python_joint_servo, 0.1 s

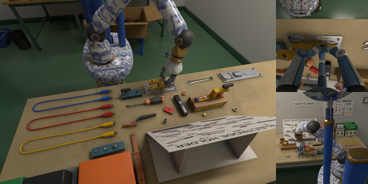R joints -82 38 -43 100 26 57 -31, 361 341 47, 0 -10 -100, 50 86 -8, 3, tips 0 -10 147, 8 5 147, -8 5 146. Torso joints 449. Base. Camera 812 67 583, -61 14 -78, 22 98 1
arm.servo_j([-1.434, 0.667, -0.759, 1.742, 0.445, 1.002, -0.537])
arm.gripper.move(0.003)
arm.move_thumb(0.000, -0.010, 0.147)
arm.move_index(0.008, 0.005, 0.147)
arm.move_middle(-0.008, 0.005, 0.146)
torso.move(0.449)
base.move(0.000, 0.000, 0.000)

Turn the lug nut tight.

arm.servo_j([-1.475, 0.698, -0.830, 1.774, 0.549, 0.980, -0.326])
arm.move_thumb(0.000, -0.009, 0.147)
arm.move_index(0.009, 0.005, 0.147)
arm.move_middle(-0.009, 0.005, 0.146)
